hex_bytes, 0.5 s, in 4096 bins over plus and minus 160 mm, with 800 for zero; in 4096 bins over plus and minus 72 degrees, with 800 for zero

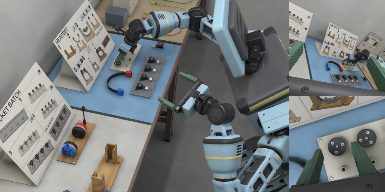R -88 1288 1781, -42 90 14, 33 0 95, 49. L 125 957 1148, -72 7 69, 63 -36 69, 110. Base. Camera 1350, 2 66 75, 100 -3 0

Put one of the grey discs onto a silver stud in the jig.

7F47FA97B8008008008EC800800800800800800000800800800
